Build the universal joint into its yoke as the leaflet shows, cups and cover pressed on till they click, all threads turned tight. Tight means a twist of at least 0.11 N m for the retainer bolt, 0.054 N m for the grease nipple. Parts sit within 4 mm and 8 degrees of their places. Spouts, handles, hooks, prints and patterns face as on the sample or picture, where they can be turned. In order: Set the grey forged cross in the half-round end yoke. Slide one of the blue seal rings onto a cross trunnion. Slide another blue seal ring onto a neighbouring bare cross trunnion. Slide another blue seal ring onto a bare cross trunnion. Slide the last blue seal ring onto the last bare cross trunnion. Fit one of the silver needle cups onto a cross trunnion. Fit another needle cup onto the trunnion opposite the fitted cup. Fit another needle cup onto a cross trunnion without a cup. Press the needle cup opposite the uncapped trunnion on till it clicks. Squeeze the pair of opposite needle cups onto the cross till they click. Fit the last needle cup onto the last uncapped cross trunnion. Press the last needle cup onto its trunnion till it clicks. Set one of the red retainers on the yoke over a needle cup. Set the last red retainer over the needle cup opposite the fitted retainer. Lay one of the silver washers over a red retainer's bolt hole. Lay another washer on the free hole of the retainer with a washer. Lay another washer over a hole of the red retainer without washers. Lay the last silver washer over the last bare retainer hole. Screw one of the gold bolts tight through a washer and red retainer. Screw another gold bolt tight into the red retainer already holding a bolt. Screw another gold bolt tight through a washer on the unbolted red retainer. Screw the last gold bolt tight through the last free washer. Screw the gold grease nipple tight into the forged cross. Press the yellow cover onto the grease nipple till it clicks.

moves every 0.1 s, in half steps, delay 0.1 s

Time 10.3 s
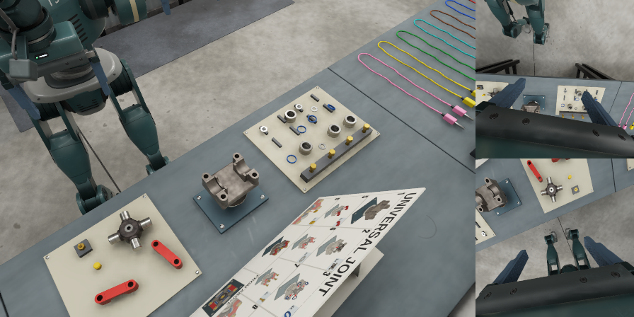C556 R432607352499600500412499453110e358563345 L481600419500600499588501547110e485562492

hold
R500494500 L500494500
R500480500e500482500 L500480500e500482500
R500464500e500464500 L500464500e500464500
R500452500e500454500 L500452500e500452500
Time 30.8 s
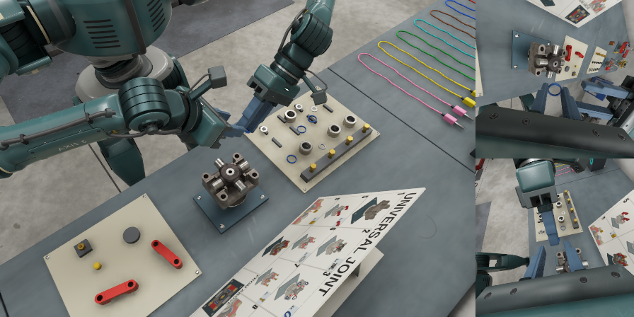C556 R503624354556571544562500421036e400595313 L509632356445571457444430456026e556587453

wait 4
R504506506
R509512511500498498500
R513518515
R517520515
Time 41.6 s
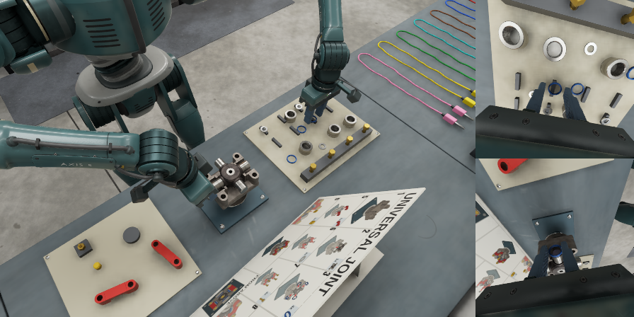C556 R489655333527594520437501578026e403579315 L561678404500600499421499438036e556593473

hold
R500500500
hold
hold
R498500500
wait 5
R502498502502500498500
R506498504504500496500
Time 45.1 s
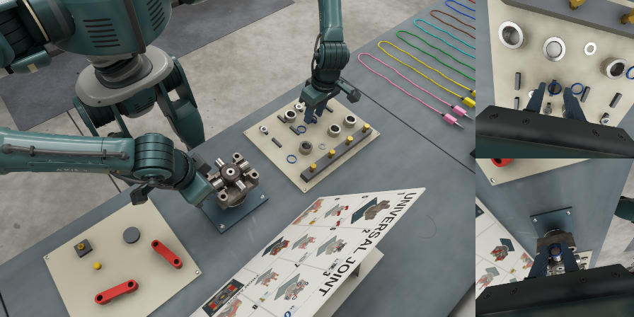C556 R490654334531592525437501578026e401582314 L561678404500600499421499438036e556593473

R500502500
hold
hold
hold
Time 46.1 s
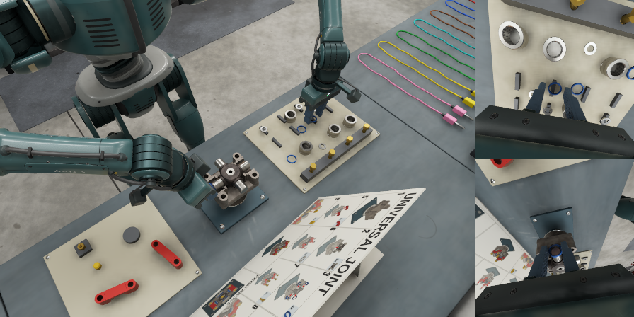C556 R489655334532592525437501578026e400582314 L561678404500600499421499438036e556593473

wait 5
R496494496
R494484496498496500500
R494476496488476493500
R494474498475452488500
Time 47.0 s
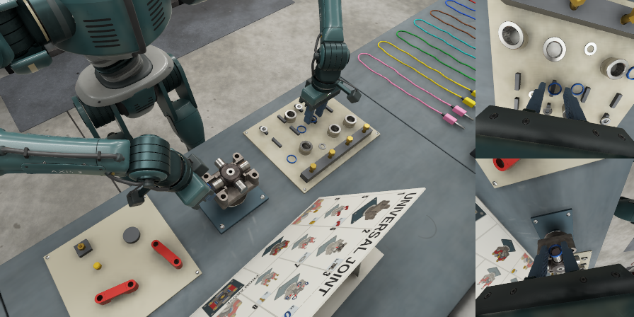C556 R488653333532592524435502576026e398581314 L561678404499600499421499438036e556593473

R492472498465432486500
R492468501461422484500e492482503
R492468505461418486500
R493470510459418487500
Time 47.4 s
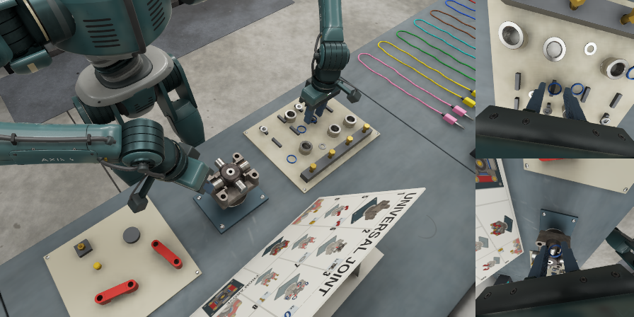C556 R487647333532593517409525533026e396579314 L561678404499600499421499438036e556593473

R495472512459418489500
R495474516460418492500
R497474520460416494500e502482504
R499476522458416493500e506478506
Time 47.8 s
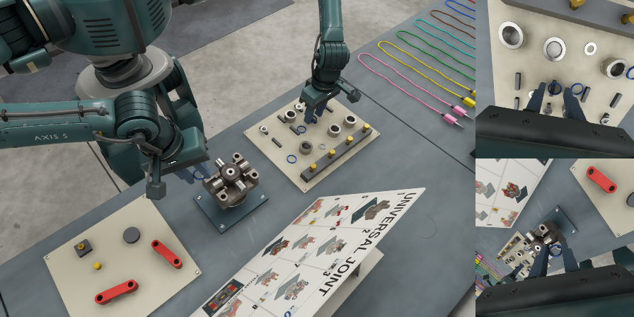C556 R486641336532594509411533469026e396576315 L561678404499600499421499438036e556593473

R499480524458416495500e510480507
R500484528460416500500e514482507
R502486528460416502500e518484507
R502490530460416502500e519482509
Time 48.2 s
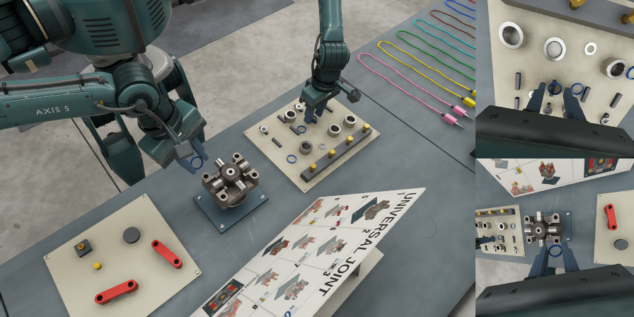C556 R485637340532595501442521421026e397573316 L561678404500600499421499438036e556593473

R502494530460418504500
R504500530460418506500
R506504530459416509500
R506508530459416511500
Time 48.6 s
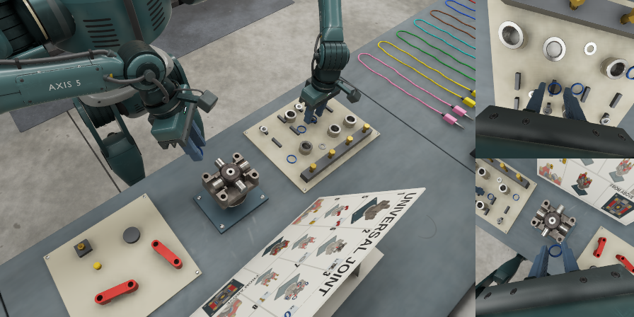C556 R486636347532595492505490401026e404569318 L561678404499600499421499438036e556593473

R506514528461416512500e535486514
R506518524461418514500
R509522521461418516500
R509524519461418518500
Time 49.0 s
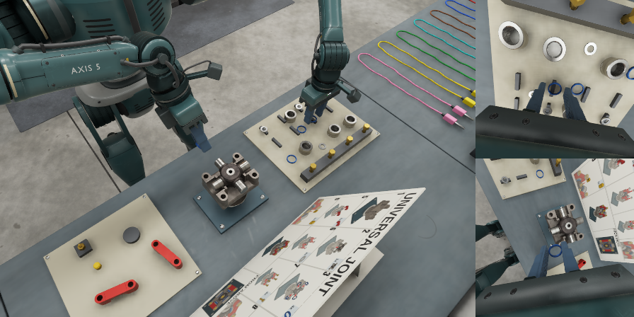C556 R487639353531594484561468427026e412567321 L561678404500600499421499438036e556593473

R507528514461418520500e539492516
R507530510461418522500e539490518
R507530508460418524500e539490520
R508532504460418526500e539494520
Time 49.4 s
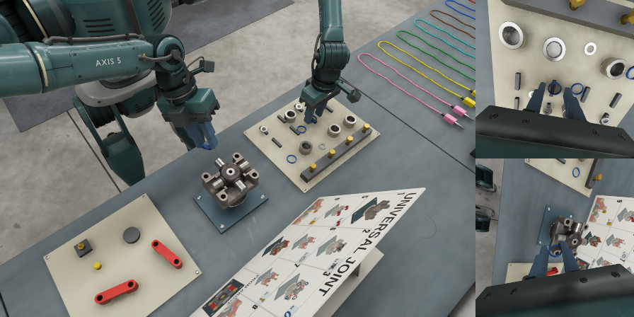C556 R489645356530592475593466485026e420566325 L561678404500600499421499438036e556593473

R508532502462420526500e539494522
R508532500464422528500
R506528500466430526500
R506524498473442522500
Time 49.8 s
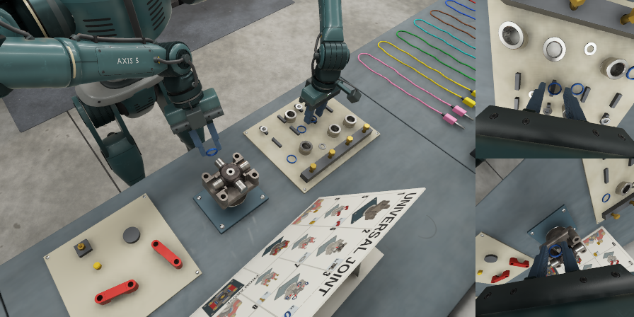C556 R490652356528590468589488545026e427565329 L561678404500600499421499438036e556593473

R504520498483466513500
R504516496494486506500
R502512498
R500504498
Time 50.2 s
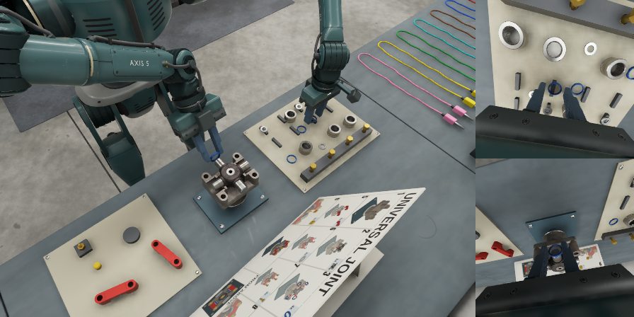C556 R491656355528589465577501563026e430566331 L561678404499600499421499438036e556593473

hold
hold
hold
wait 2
R502500496500502500500
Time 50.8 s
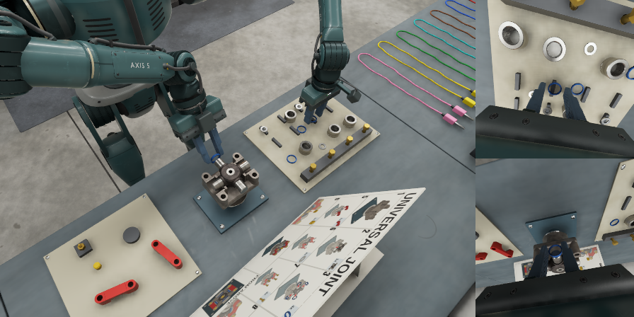C556 R491656355528589465577500563026e430566331 L561678404499600499421499438036e556593473

R505498490
hold
hold
hold
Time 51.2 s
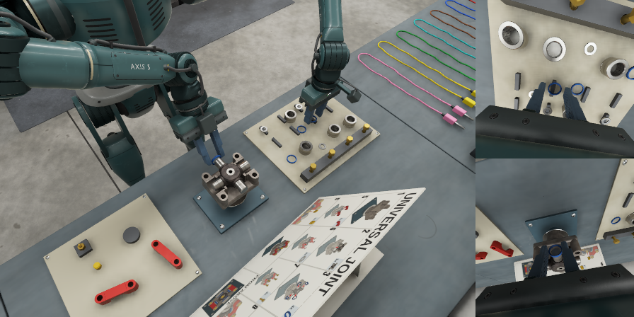C556 R492656354528589464578500563026e430566330 L561678404499600499421499438036e556593473

R500500500
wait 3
R502500498
R504500494
R507500490
R507500490
R507500490
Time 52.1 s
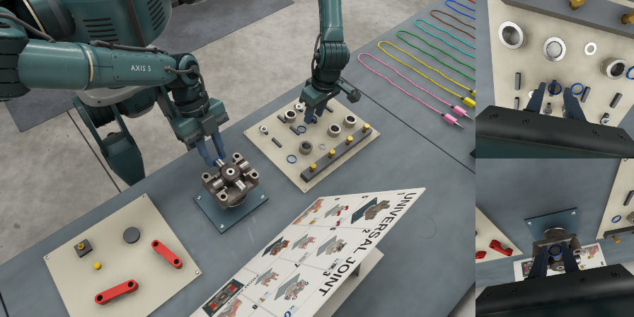C556 R493656352528589465578500563026e429566330 L561678404499600499421499438036e556593473

R507500490
R507500490
R507500490
R507500490
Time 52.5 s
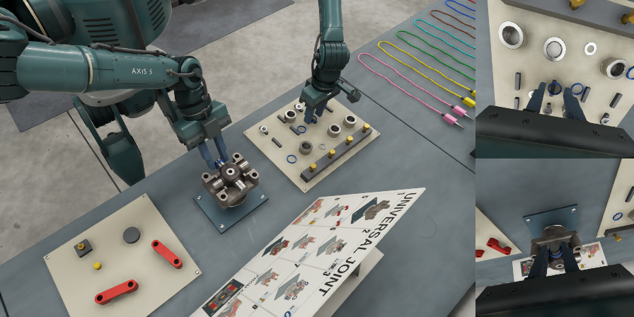C556 R494656351528589465578500563026e429567330 L561678404499600499421499438036e556593473

R506500492
hold
hold
hold
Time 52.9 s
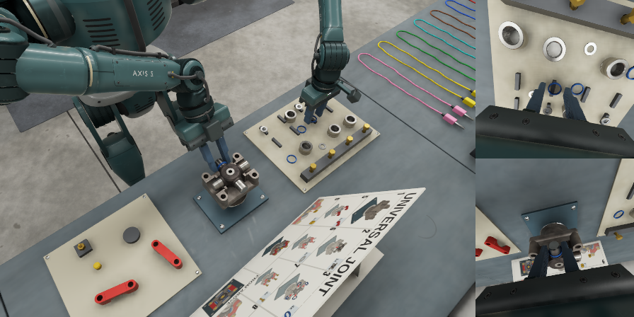C556 R495656350528589465578500563026e429567329 L561678404499600499421499438036e556593473

R500498500500500500510
R500498500500500500508
hold
hold
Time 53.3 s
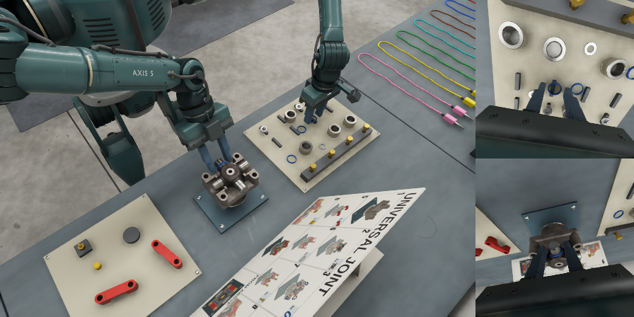C556 R495656350528589465578500563034e429567329 L561678404499600499421499438036e556593473

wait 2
L500506500
L500510500
hold
L498504500
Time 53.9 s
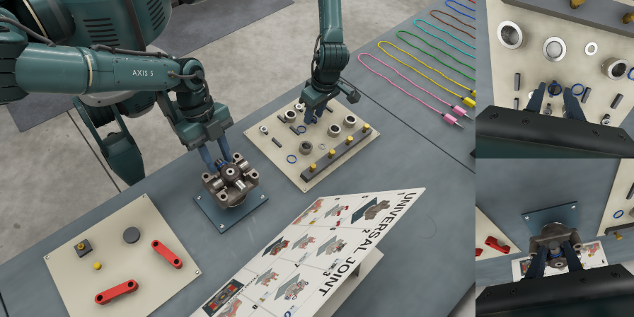C556 R495656350528589465578500563034e429567329 L561679404499600499421499438036e556593473

hold
L500500500500500500486
hold
hold
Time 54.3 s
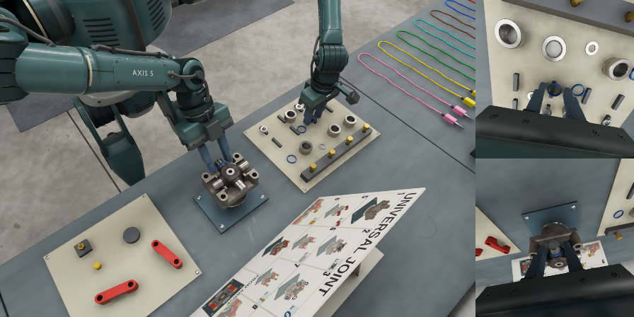C556 R495656350528589465578500563034e429567329 L561680404500600499421499438027e556593473

hold
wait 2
R500488500 L500486500
R500474500502504498503 L500470500
R504468502517516489500 L500450500
